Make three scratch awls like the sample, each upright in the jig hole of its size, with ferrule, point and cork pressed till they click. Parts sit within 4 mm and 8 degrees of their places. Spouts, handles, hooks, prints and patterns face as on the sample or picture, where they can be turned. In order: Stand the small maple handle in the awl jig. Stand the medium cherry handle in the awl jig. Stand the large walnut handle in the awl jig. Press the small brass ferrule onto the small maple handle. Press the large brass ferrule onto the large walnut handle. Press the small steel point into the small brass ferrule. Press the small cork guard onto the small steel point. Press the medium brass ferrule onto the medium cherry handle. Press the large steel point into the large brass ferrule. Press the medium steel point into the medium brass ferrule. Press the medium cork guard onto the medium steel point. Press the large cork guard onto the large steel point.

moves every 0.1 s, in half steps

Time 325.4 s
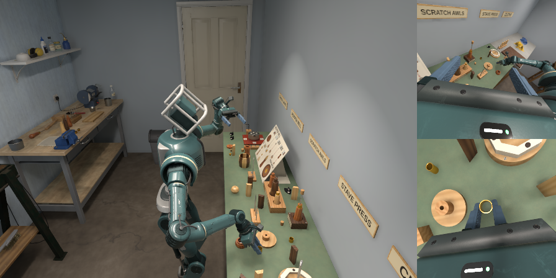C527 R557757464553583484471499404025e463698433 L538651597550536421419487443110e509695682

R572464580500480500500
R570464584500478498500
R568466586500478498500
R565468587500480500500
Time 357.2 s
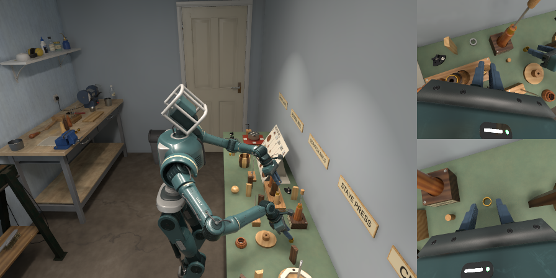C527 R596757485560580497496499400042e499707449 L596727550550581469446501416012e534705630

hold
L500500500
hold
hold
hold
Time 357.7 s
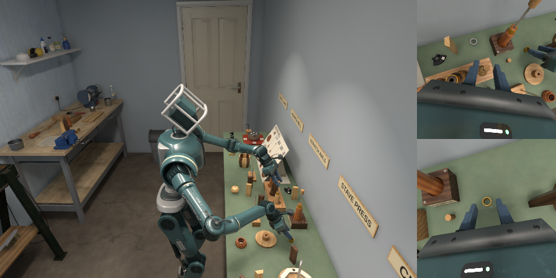C527 R596757485560580497496499400042e499707449 L596727550550581470447501415032e534705629

R506516500 L487482507
R514530499 L477464514
R516538499 L470456520
R516538501 L466462525
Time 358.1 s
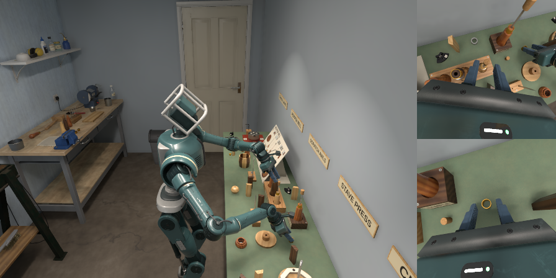C527 R599762485560580497496499400042e500710452 L592720553550581470447501415032e535703632

R512534501 L449478538
R510526501500500500460 L432496553500498502491
R504512498500502500460 L423514562
R502502500500500500462 L419526566500498502500
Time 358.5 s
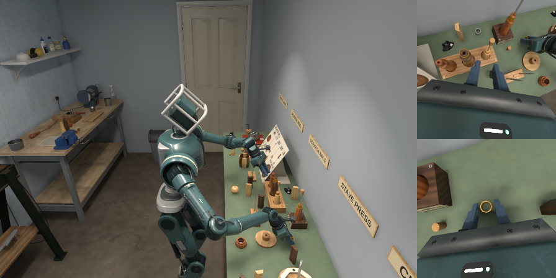C527 R601767485560580497495500400029e502712454 L578718563550581470447501415023e531706644

L416532568
L416534568500498502500
R500500500 L419534566500496502500
L423534562
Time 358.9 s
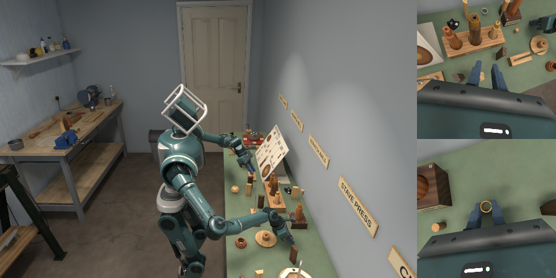C527 R601767485560580497496499400022e502712454 L562724576550581470449500414023e520711661

L436528551502498502500
L451520538
L474510520
L491504507500500502500
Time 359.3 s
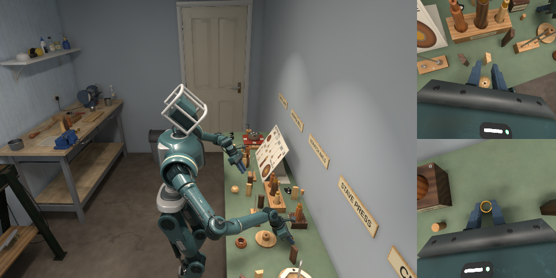C527 R601767485560580497496499400022e502712454 L550729586550582471450500413023e511712670

hold
hold
R498478502
R496458506500498500500
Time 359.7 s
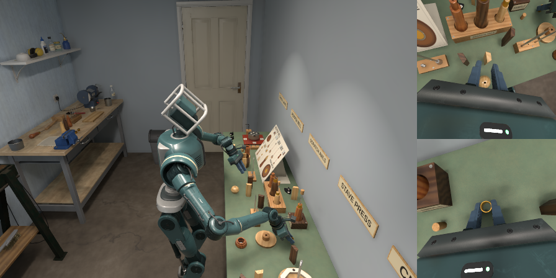C527 R601766485560580497496499400022e502711454 L549729586549582471450500413023e511712671

R486442519500494500500
R473434536500488500500
R466428552500486500500
R463426563500484500500
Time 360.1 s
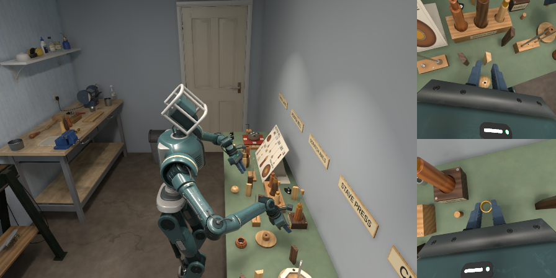C527 R597754491560580500502499400022e500707450 L549729586549582471450500413023e511712671

R462428571500484502500e510476495
R466430576500484502500e520478504
R470434580500484500500e525484512
R473438584500484500500
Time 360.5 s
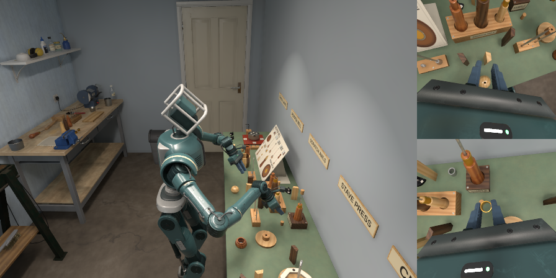C527 R588737509559580508515499401022e504703451 L549729586549582471450500413023e511712671

R477442588500482500500
R483444593500482500500
R489450595500484500500
R492454598500484500500
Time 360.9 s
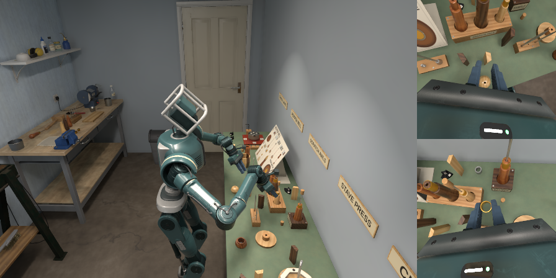C527 R584726526558580514526499403022e514701459 L549729586549582471450500413023e511712671

R498462600500484500500
R502466602500484500500
R508474605500484500500
R516482604502484500500
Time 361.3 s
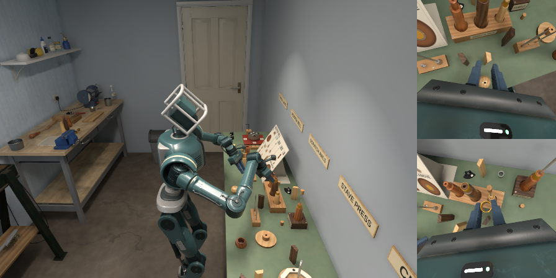C527 R585717551555580522539498408022e525698475 L549729586549582471450500413023e511712671

R522490604502484500500
R526498604500484500500
R532512601500484498500
R537522597502484498500
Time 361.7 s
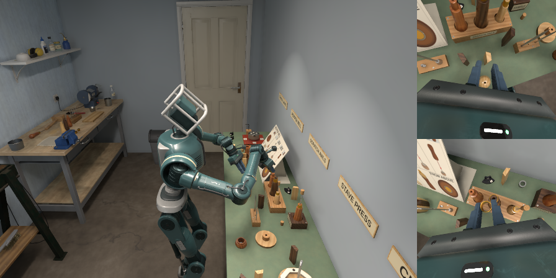C527 R590717574552581528550498413022e532696493 L549729586549582471450500413023e511712671

R537540587502484500500
R536550575500484498500
R526554548500488498500
R514548525502492498500
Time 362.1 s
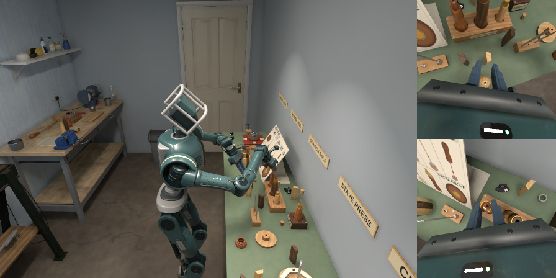C527 R598726590549581534559498419022e533697508 L550729586549582471450500413023e511712671

R508530507
R502512500500498500500
L500500500
R500500500
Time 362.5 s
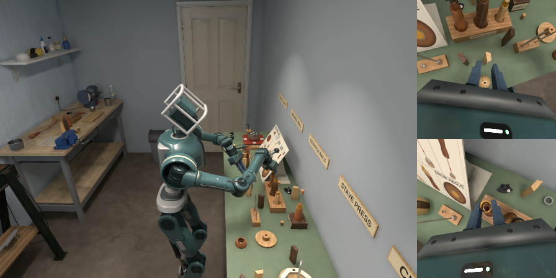C527 R598730591548580535561498421022e532699509 L549729586549582471450500413023e511712671

R500500500
R500504500
R500510498
R500514498
R500518500
